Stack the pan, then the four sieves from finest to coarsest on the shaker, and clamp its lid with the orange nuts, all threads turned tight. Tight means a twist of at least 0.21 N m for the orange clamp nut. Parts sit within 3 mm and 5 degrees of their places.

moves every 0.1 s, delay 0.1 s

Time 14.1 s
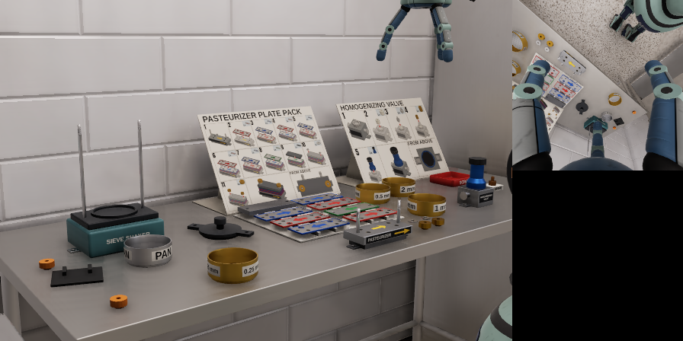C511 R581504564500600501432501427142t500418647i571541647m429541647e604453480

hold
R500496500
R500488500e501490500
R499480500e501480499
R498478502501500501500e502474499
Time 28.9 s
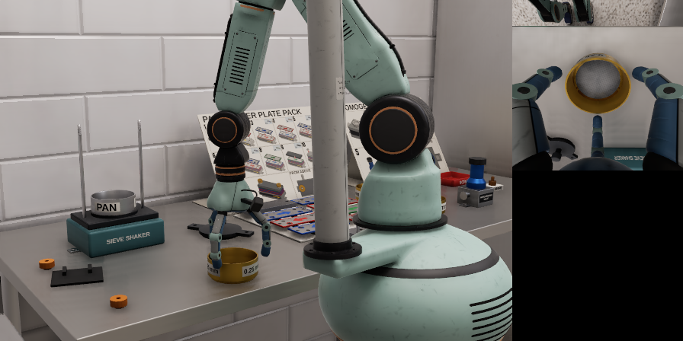C511 R485603552500600500400500492110t500436647i554531647m446531647e513458545

Rt500507500i496498500m503498500
Rt500508500i502501500m499500500
Rt500502501i492495500m509495500
Rt500516499i472484495m528484495
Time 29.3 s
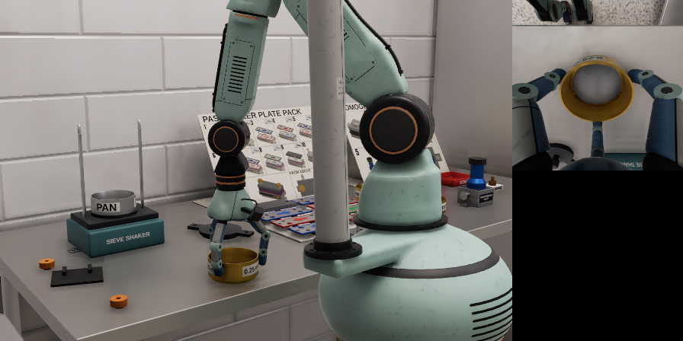C511 R485606552500600500400500492099t500442647i550529647m450529647e510460546

Rt500530496i456475486m544475486
Rt500536493i453475483m547474482
Rm546475483
R500498500t500533495i457477486m544476486
R500490500t500530495i459478487m541477487
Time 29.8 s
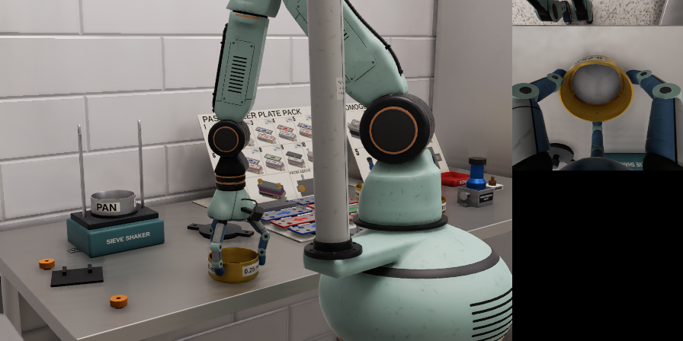C511 R485606552500600500400500492094t500443647i547526646m453527646e510460546

R500479501t500528496i461479488m540478488
R497466502501500500500t500527496i462479489m539479489
R491455504t500527497i463480490m538479490
R478456510
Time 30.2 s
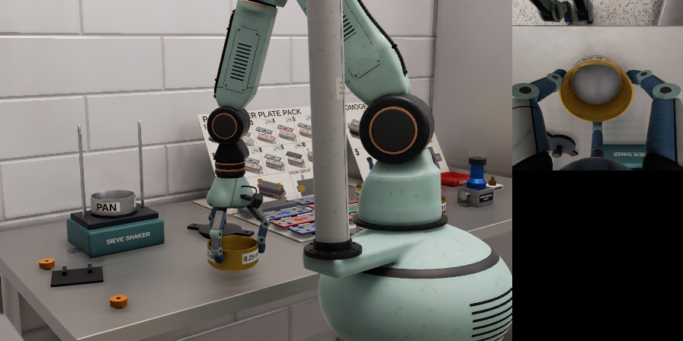C511 R485597552500600500400500492094t500443647i547527646m453527647e518454543

R466462516t500526497
R457472520
R453481522
R450485523
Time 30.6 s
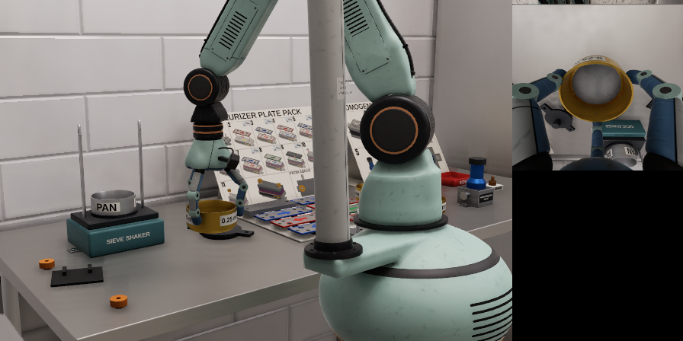C511 R472580558500600501400500492094t500443647i547526646m453527647e524451541

R451486523
R450486525
R452487526
R454489529
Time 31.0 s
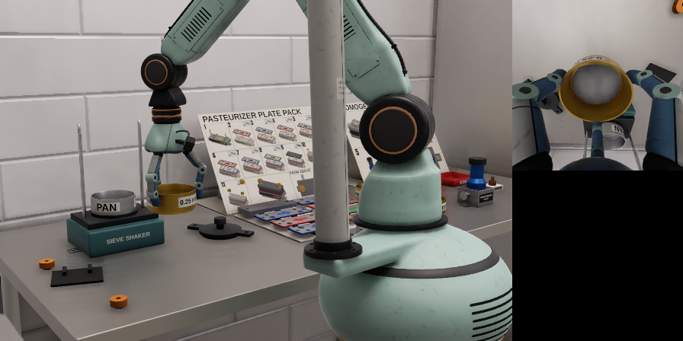C511 R451574569501600500400501491094t500443647i547526646m453527647e514457546

R456491533500499501500
R459495538
R464497540
R471499535
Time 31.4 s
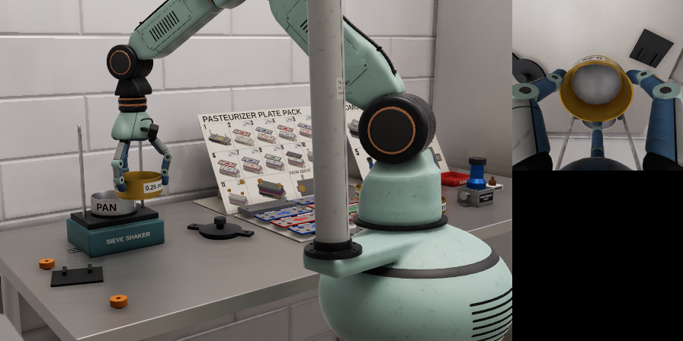C511 R432570583501600500400501491094t500443647i547526646m453527647e503468553

R480499526
R490499514
Ri463481490m538480490
hold
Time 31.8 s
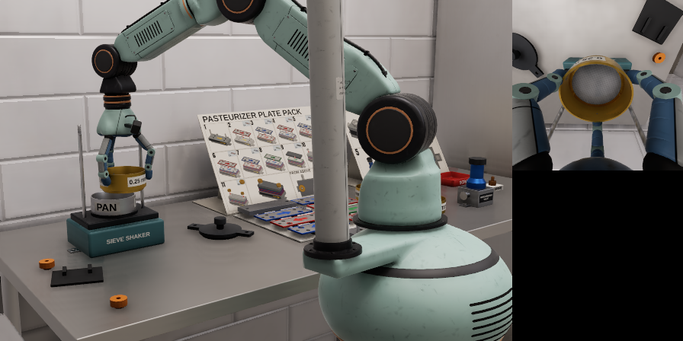C511 R423570595500600500400500491094t500443647i547526646m453527647e496477559

hold
R492501510
R484503521
R480507526
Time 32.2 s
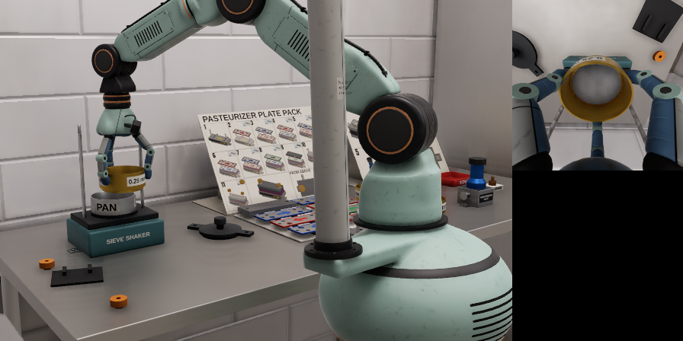C511 R422569597500600500400500491094t500443647i547527646m453527647e495479560

R481510525
R489512515
R496512506
R499510500
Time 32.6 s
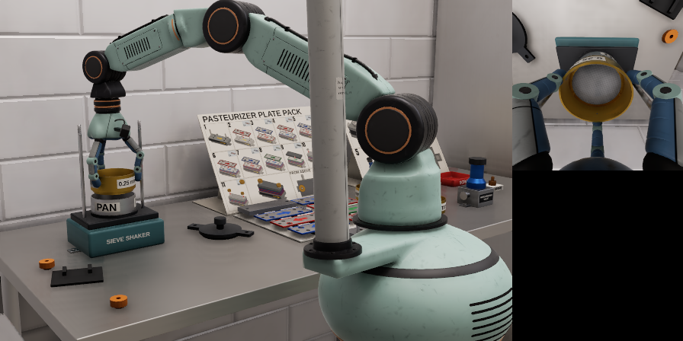C511 R415574606500600500400500491094t500443647i547527646m453527647e489492565

R500509499
R500506500
hold
hold
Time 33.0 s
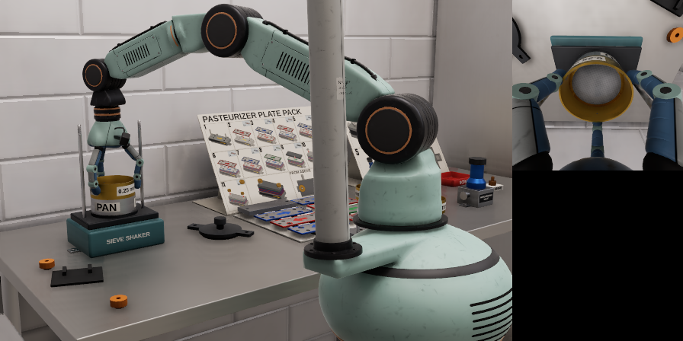C511 R415577606500600500400500491094t500443647i547527646m453527647e488493566

hold
R500500500t500513500i480490498m520489498
R500499500t500501500i500500501m500500501
R500498500t500498500i502501500m498501500
R500497500t500496500i503502500m497502500
R500493500t500490500i509505500m492505500
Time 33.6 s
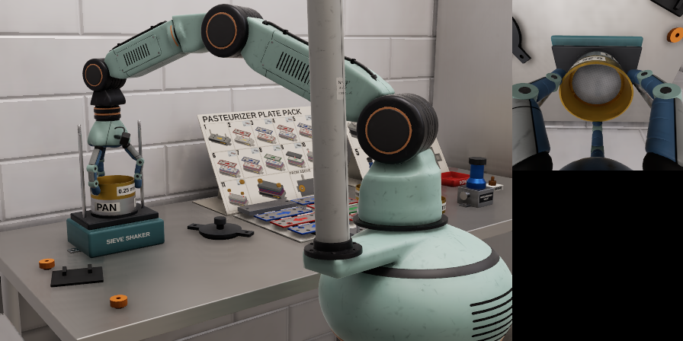C511 R415577607500600500400500491099t500441647i549528647m451528647e488493566

R501488498t500478499i520512499m481512499
R506481492t500482500i520512499m481512499
R512476484t500491500i513508499m487508499
R520479472t500495500
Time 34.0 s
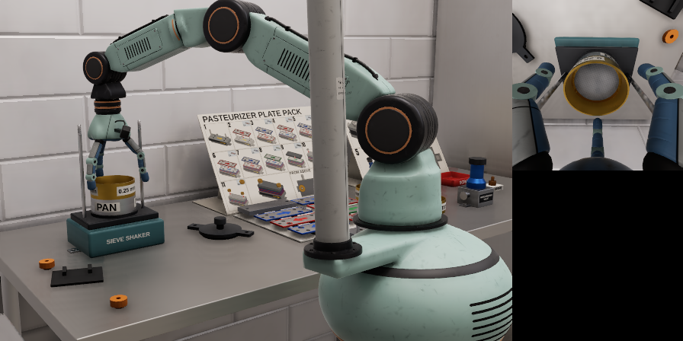C511 R416572605500600500400500491138t500421647i566538647m434538647e490489564

R527488462t500498499
R531495457t500499499
R532498456t500501500
R532500457
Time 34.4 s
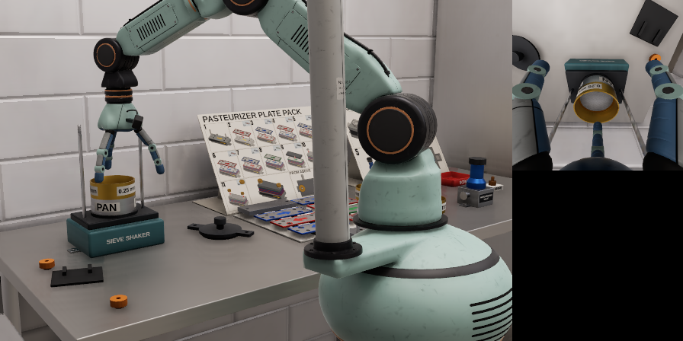C511 R426566590499600501400499491142t500418646i571541646m429541646e499472556

R530500459
R524500467
R518500476
R510500487
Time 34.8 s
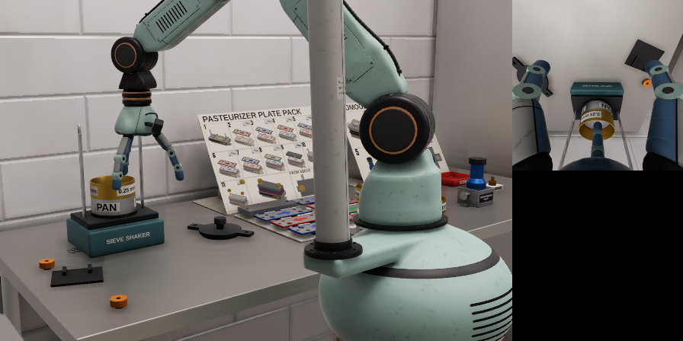C511 R438566573499600501400499491142t500418646i571541646m429541646e509461547

hold
hold
hold
B501498500
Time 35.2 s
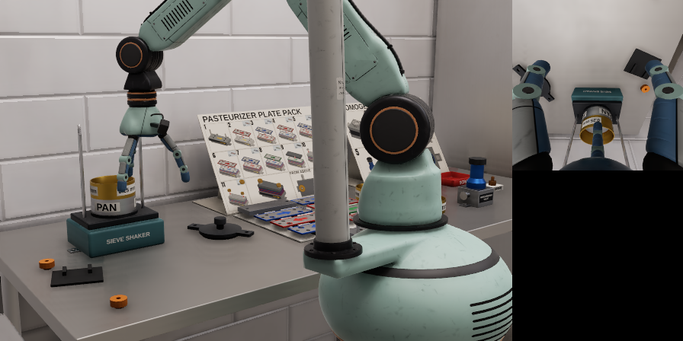C511 R441566570500600500400500491142t500418647i571541646m429541646e511459545

B503491500
B506483499
B508476499
B509473499
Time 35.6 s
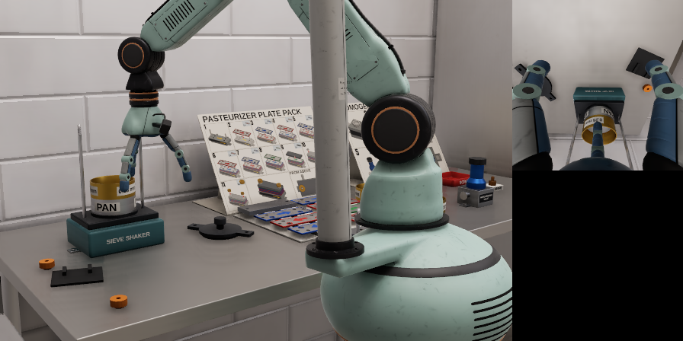C511 R442566572500600501400500491142t500418647i571541646m429541646e513459548

B509474499
B507480499
B504488499
hold
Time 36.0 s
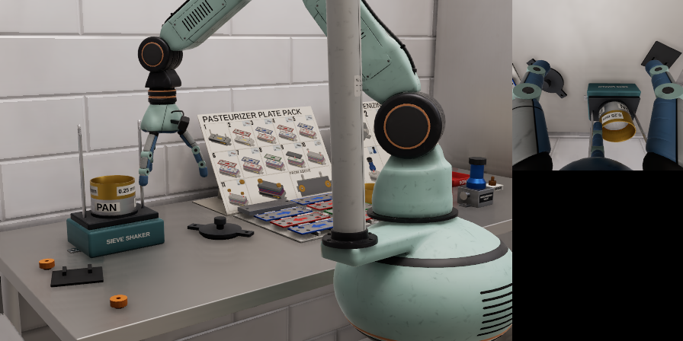C511 R450566583500600500400500491142t500418647i571541646m429541646e520459558

hold
hold
R500500500
hold
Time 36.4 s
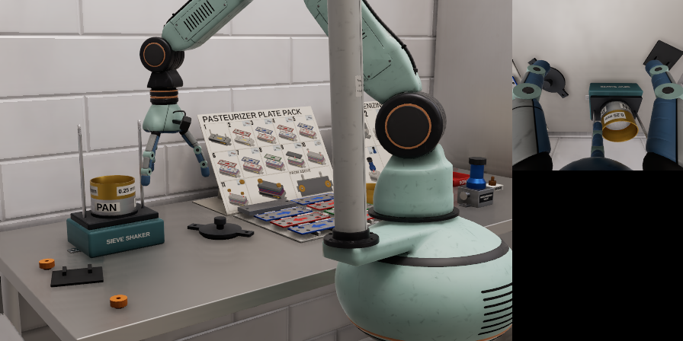C511 R450566583500600500400500491142t500418647i571541646m429541646e520459559

hold
hold
R509501509
R520502519
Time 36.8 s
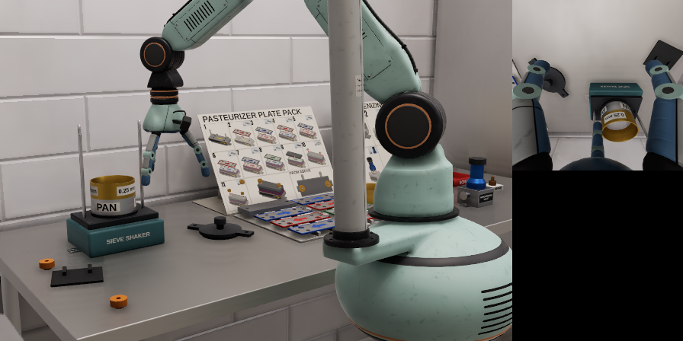C511 R450566583500600500400500491142t500418647i571541646m429541646e520459559

R531504528
R537504533
R539505536
R539505536
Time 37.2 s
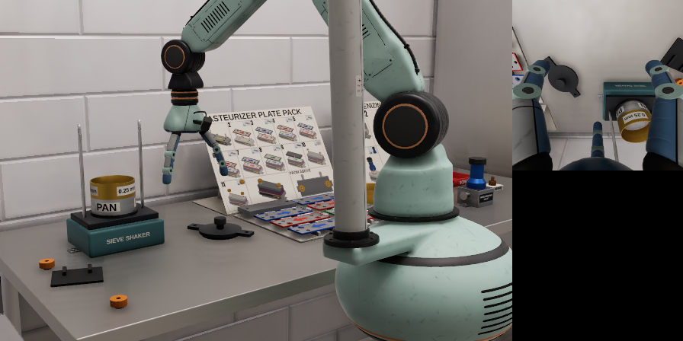C511 R462568594500600500400500491142t500418647i571541646m429541646e527456562

R538505535
R538504535
R539505535
R539505536
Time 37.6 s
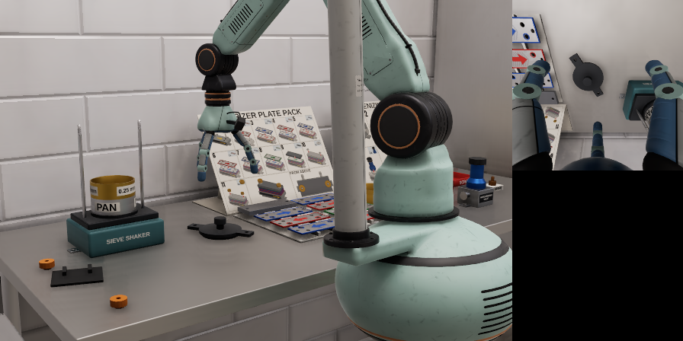C511 R479570610499600500400499491142t500418647i571541646m429541646e534455567

R538505536500500499500
R538505535
R538505535500500500500
R538505535
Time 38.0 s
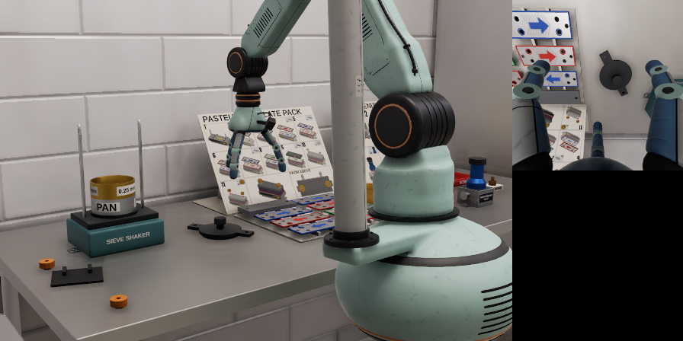C511 R496572625500600500400500491142t500418647i571541646m429541646e540455574

R539505536
R538505536
R538505536
R539505536
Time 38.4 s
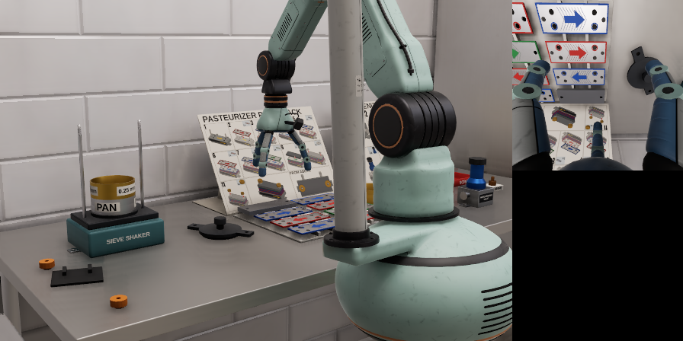C511 R513574640499600499400499491142t500418647i571541646m429541646e545457581

R538505535
R538505535
R538505535
R539505536
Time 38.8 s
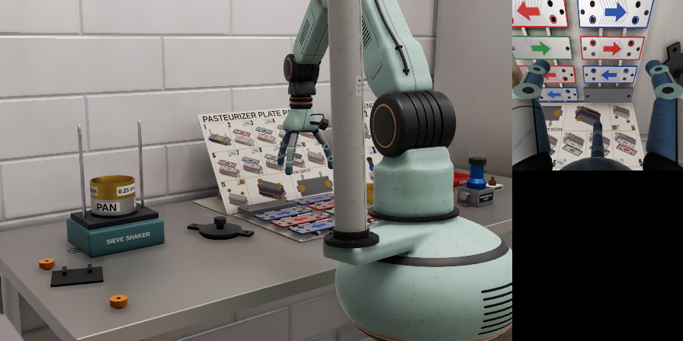C511 R530576656500600499400500491142t500418647i571541646m429541646e551461590

R539505536
R538505535
R538505536
R538505536
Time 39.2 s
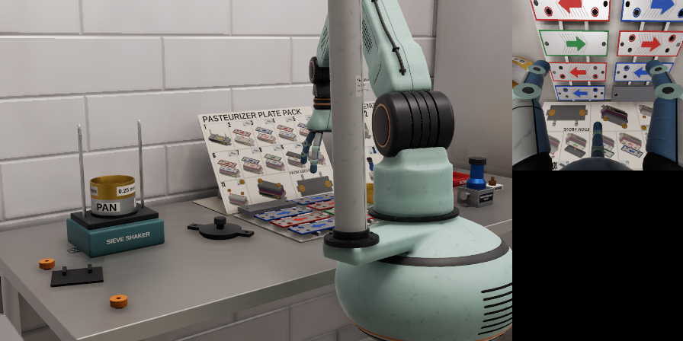C511 R548578671500600500400500491142t500418647i571541646m429541646e558467600

R539505536
R539506536
R538506535
R538505535
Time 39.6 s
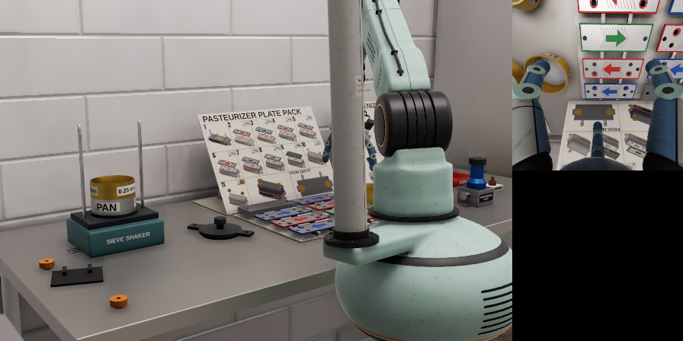C511 R565581687500600499400500491142t500418647i571541646m429541646e565477610

R538505536
R536505534
R530505528
R522503521
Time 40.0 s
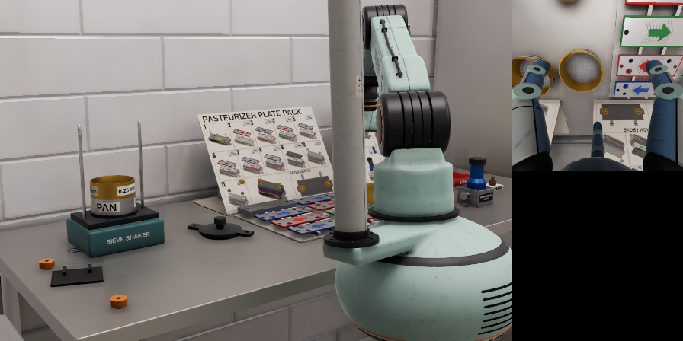C511 R581583701500600499400500491142t500418647i571541646m429541646e574492620

R511501511501501500500
hold
R500500500
hold
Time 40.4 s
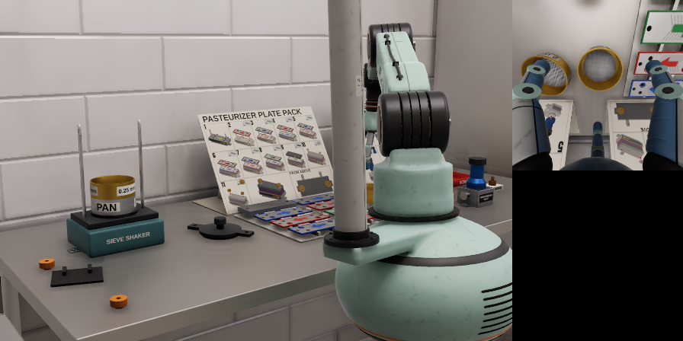C511 R588583707500600500400500492142t500418647i571541646m429541646e578500623

R500503500t500505500i494497500m505497500
R499517498t500512500i489494500m511494500
R498532495t500512500i490494500m510494500
R499539496t500509500i490494500m510494500
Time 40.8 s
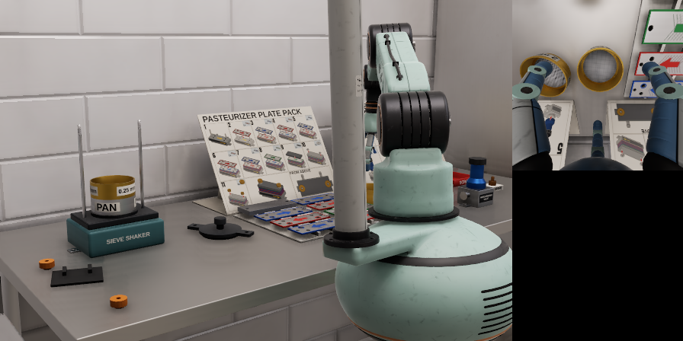C511 R588586707500600500400500492135t500424647i565538647m434538647e577501624

R499538497t500506500i490494500m510494500
R500532498t500505500i490494500m510494500
R500522500t500505500i490494500m510494500
R500512500t500506500i496497500m504498500
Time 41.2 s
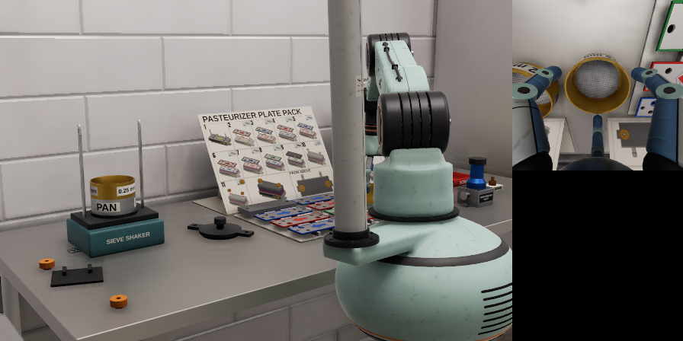C511 R587602705500600500400500492108t500435647i552530647m447531647e577506626

Rt500508500i501500500m504498500
Rt500509500i502501500m499500500
Rt500503500i490494500m509494500
Rt500516499i471484495m528483495
